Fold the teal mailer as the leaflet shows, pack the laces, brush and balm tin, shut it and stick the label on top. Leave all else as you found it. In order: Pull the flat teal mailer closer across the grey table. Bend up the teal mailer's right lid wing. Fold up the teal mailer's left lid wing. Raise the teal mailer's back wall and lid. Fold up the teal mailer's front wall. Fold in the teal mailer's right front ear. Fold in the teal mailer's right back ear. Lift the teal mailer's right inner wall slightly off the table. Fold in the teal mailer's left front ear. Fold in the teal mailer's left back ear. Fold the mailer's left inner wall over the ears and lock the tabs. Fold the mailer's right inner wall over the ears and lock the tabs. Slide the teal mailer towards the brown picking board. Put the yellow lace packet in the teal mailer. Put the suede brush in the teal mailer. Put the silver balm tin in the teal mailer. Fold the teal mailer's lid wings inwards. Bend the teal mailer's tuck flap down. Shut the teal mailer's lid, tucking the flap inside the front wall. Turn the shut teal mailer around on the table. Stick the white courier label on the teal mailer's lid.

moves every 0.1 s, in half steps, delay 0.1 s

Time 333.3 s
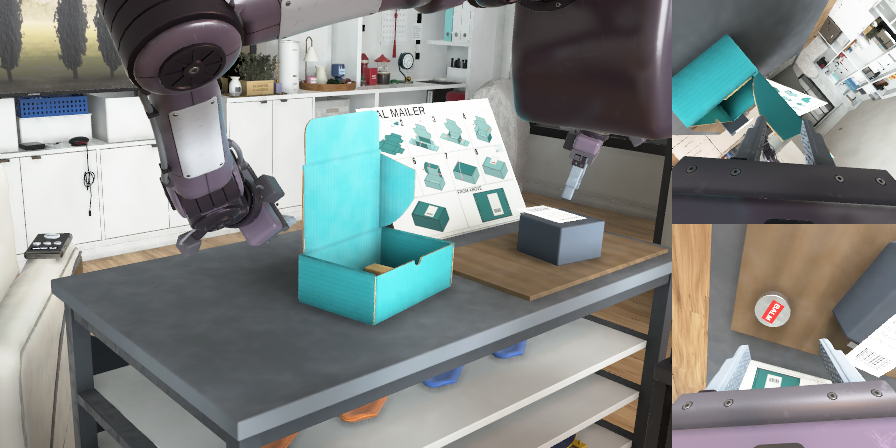C516 R629593643480597516454505411079e661492566 L484574522534529590444429544040e472505400

R519532521495534505500
R510518510496520503500
hold
R500496498
hold
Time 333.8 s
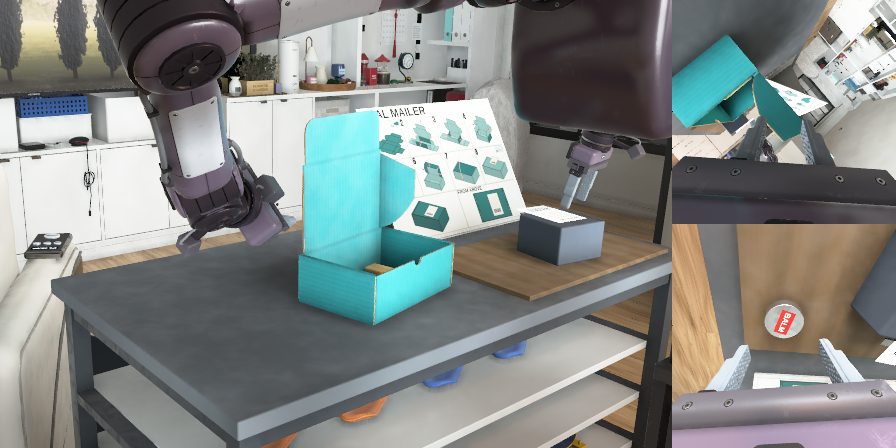C516 R632599647480597516438500422079e654497568 L484574522534529590444429544040e472505400

hold
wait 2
R499498496
R497496495
hold
hold
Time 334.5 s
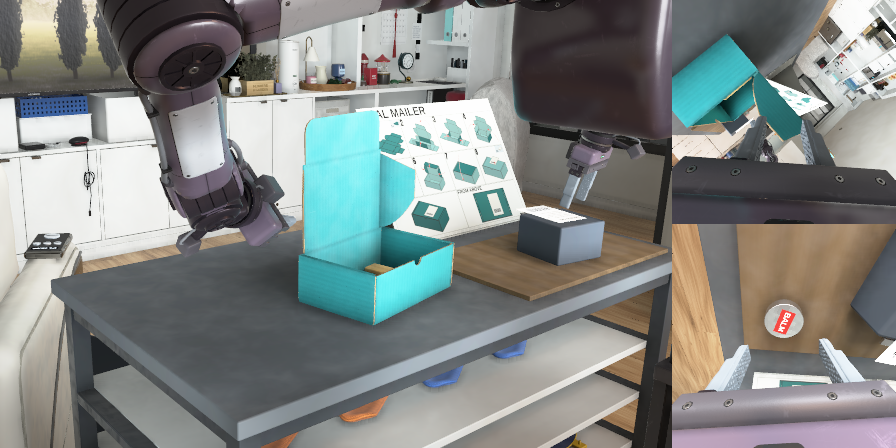C516 R632599647480597516438500422079e654497568 L484574522534529590444429544040e472505400

hold
R503530495
R506562491
R504564491
R501546496
